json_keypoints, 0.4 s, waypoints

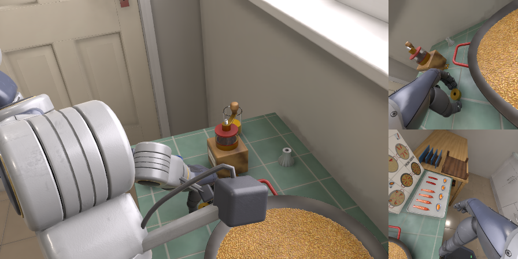R 458 -257 279, 25 18 -95, -2 -98 -19, 96, tips 15 -12 123, 21 106 124, 4 106 125, -13 107 122, -28 104 102. L 468 196 18, 0 0 -100, -65 -76 0, 39, tips 15 -20 124, 24 -73 125, 7 -74 125, -10 -41 65, -21 -39 59. Base. Camera 481 -351 633, -3 81 -58, 100 -3 -8
{"right": {"points": [427.8, -278.8, 393.1, 459.4, -200.2, 290.2, 457.3, -314.0, 268.0], "thumb": [14.9, -12.0, 123.1], "index": [21.1, 105.6, 124.2], "middle": [3.9, 106.3, 125.3], "ring": [-12.6, 106.7, 121.6], "little": [-28.1, 104.4, 102.2]}, "left": {"points": [468.4, 195.7, 138.2, 448.9, 173.8, 18.2, 486.9, 218.3, 18.2], "thumb": [15.0, -20.0, 124.2], "index": [24.0, -73.4, 125.1], "middle": [6.6, -73.7, 125.0], "ring": [-9.8, -40.7, 65.5], "little": [-21.4, -38.9, 59.4]}, "base": [0.0, 0.0, 0.000]}

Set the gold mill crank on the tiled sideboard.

{"right": {"points": [427.5, -278.7, 393.1, 459.2, -200.0, 290.3, 457.2, -313.8, 268.0]}, "left": {"points": [467.9, 196.3, 145.8, 447.4, 173.3, 25.9, 487.3, 219.9, 25.8], "thumb": [15.0, -18.1, 124.2], "index": [24.0, -75.4, 125.1], "middle": [6.6, -75.8, 125.0], "little": [-21.1, -39.0, 59.3]}, "base": [-0.1, 0.0, 0.000]}
